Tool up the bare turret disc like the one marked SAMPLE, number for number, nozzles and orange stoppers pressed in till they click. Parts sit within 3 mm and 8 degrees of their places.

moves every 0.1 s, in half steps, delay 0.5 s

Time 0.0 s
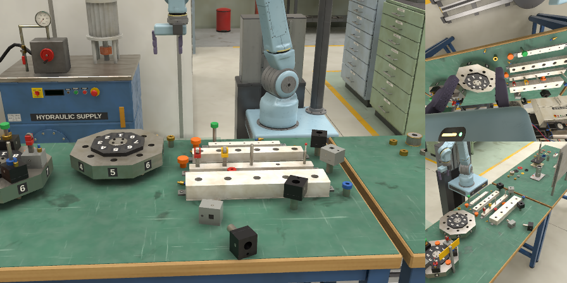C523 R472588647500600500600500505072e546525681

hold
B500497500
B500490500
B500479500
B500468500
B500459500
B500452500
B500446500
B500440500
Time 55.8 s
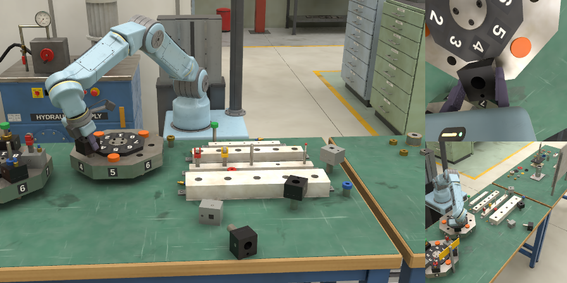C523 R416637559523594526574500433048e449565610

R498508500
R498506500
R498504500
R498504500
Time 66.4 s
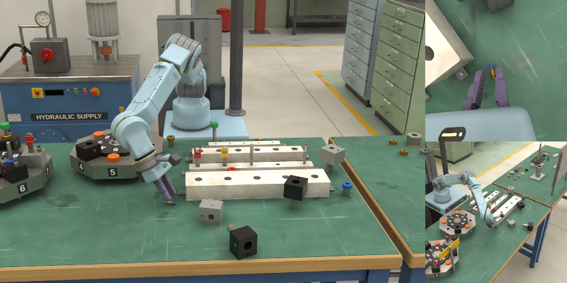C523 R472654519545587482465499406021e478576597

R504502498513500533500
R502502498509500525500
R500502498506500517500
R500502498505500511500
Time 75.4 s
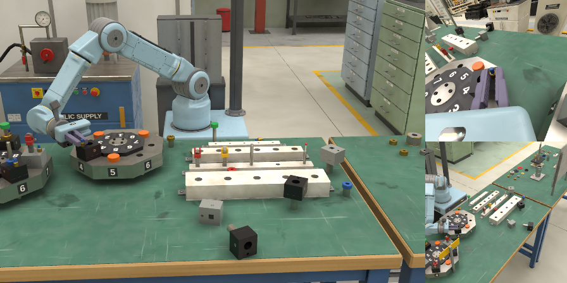C523 R407632557572512431431499428014e417569629

R496496498
R496480498
R502460496
R521444488508504503500
R543442476516508506540
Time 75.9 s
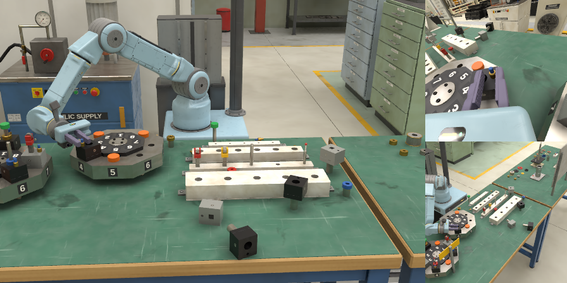C523 R407632557572512431431499428021e417569629

R573460459525516509500
R592490445535522510500
R605514438537524512500
R601528442535526512500
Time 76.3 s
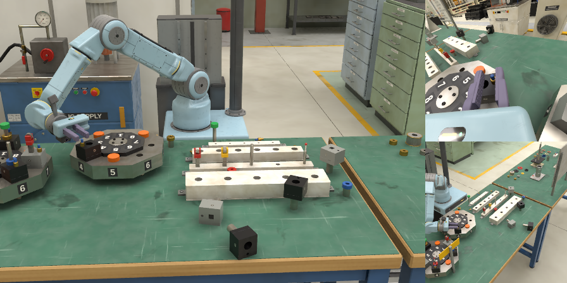C523 R408625555571514431430501429021e421564629

R596534446535528512500
R598538444535530512500
R600538444533530513500
R598538444531532513500
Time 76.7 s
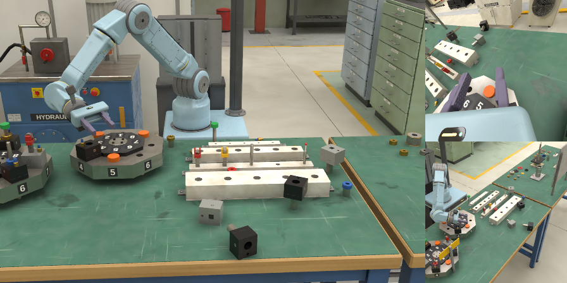C523 R424620546561532427422509439053e438554626

R592534447529532513500
R590534451527530513500
R583530454523528512500
R575528457521526510500
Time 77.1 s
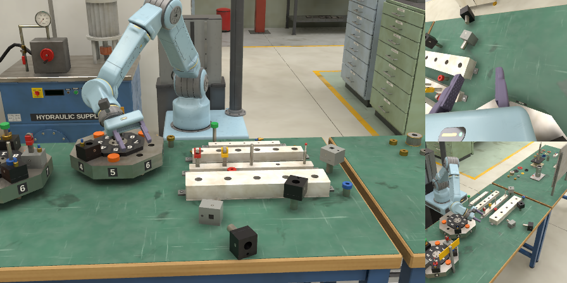C523 R449629532539559429408515463061e468548620

R571528459519524510500
R571528459519526512500
R573526459517526512500
R564522464515522510500
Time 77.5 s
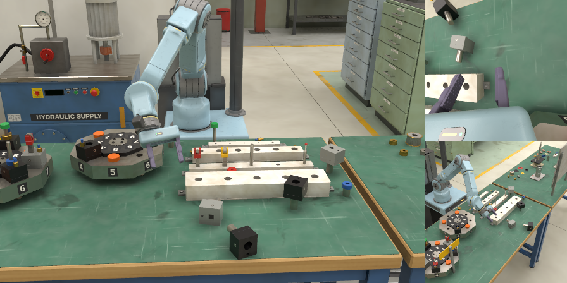C523 R466635522519573435402513485061e485551616

R547520475511518509500
R530514483507512507500
R523512488504508504500
R513508493502504502500
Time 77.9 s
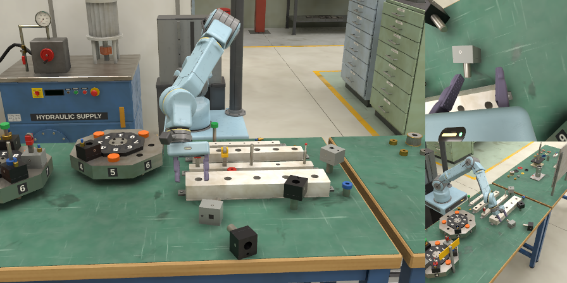C523 R482641513501583444400505505061e507561611

hold
hold
hold
hold
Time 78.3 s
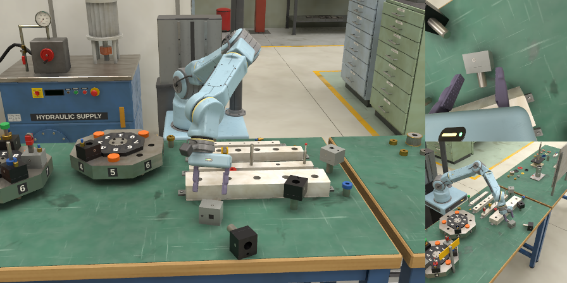C523 R492645508490587451402498518061e523577607

R497514490500502500500
R494530479
R495540475500502500500
R496536477
R496530481
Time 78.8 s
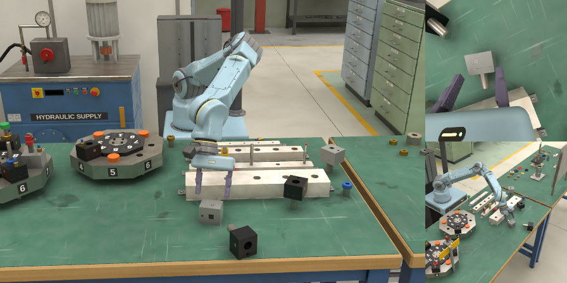C523 R492645508489587452402498518061e523578607

R497524486
R503514492
R507506495
R504502496
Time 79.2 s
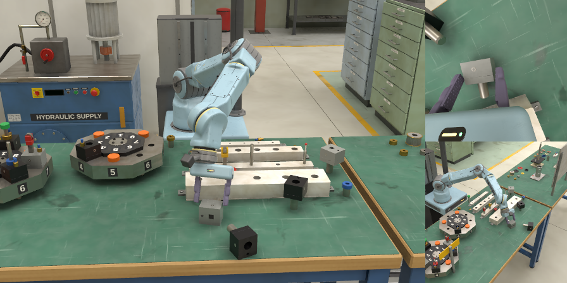C523 R491651504489587452402498520061e522583603

hold
hold
R500500500500500500479
hold
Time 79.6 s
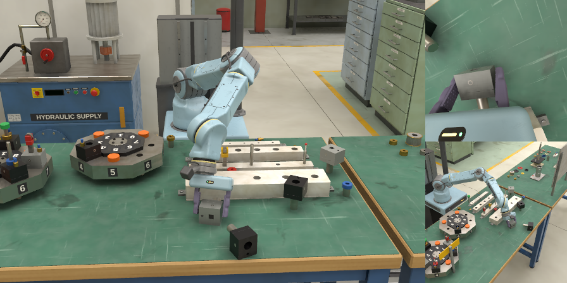C523 R491656501489587452402498520061e521588600

hold
hold
hold
hold
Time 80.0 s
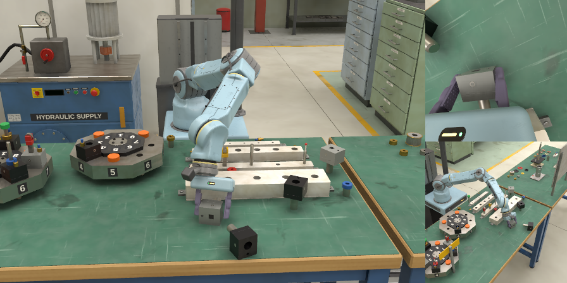C523 R492656501489587452402498520061e521589600

R498482502
R494466503500494500500
R479452510504478500500
R458456516510460501500
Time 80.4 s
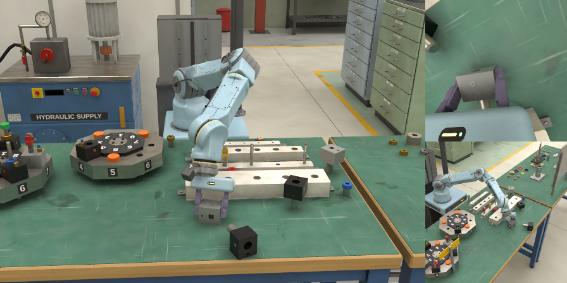C523 R492656501489587452402498520053e521589600

R439462522514444499500
R433474527514434499500
R429484529510430499500
R427492529508428497500e393484487
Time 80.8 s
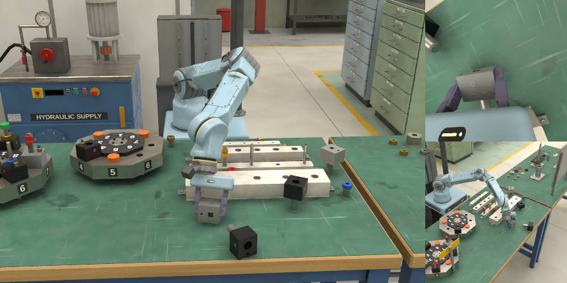C523 R491653501490587452401497516053e518584601

R427494529507426495500
R427494529503426492500
R425494528497426490500
R425494528495426487500
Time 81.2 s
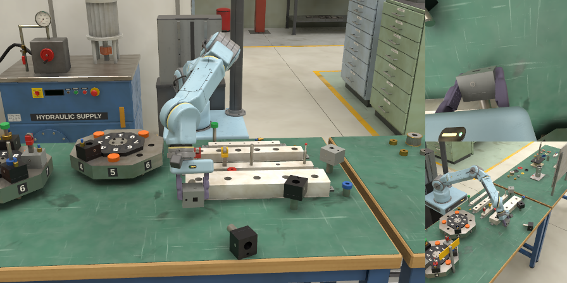C523 R478647506508591460404496472053e497574600

R433496525493432487500
R441500522491442487500
R460510516493462489500
R479522508497480494500
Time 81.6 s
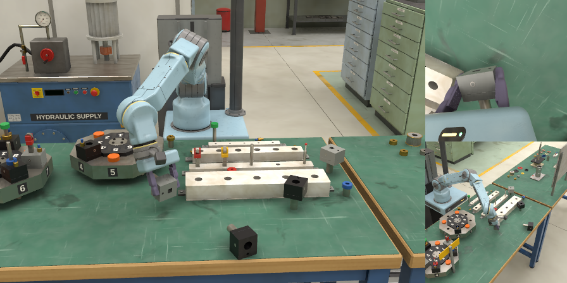C523 R462647512530592473433500425053e474575598

R494524503498490498500
R498516502
R498506502
hold
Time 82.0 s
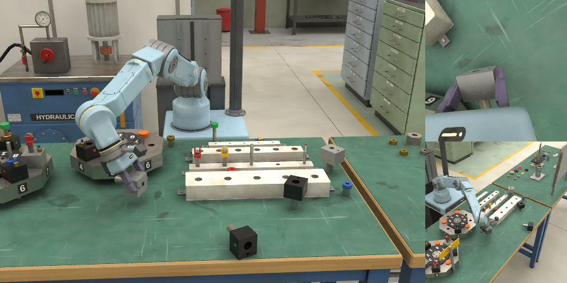C523 R449648517546588485471499404053e458581597

R500494502502500498500
hold
hold
hold
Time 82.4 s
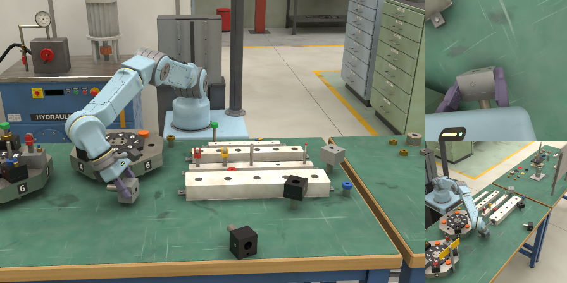C523 R446653518550586487481496402053e454586596

hold
hold
R500498502
R500502502
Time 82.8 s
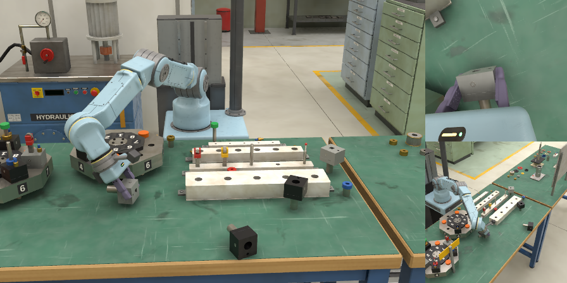C523 R446654518550586488481497402053e454587596

R500506502
R500506502502500500500
R500504502
R500502502
R500504502
R500506502
R498510500
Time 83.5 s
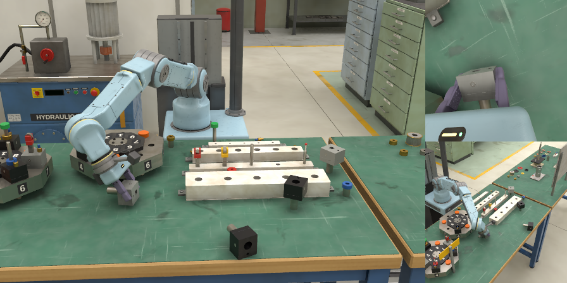C523 R446655518550586488481497402053e454587595

R498496500500500500500
hold
hold
R500496502
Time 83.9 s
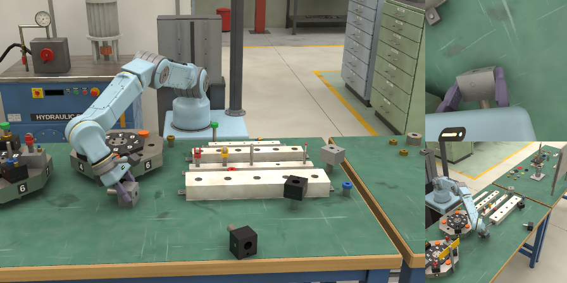C523 R446656518550586488481498402053e454588595

hold
hold
R500498502
R500504500500502500510
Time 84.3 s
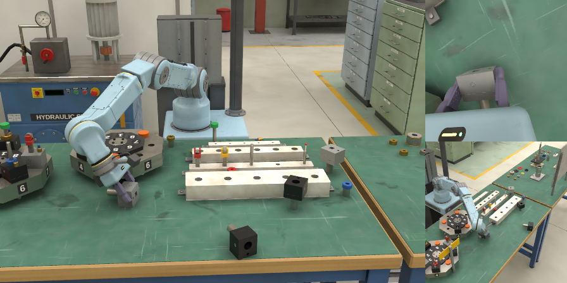C523 R446656518550586488481498402053e453588595

R500504500500502500508
R502504500500500500500
hold
hold
R500500502
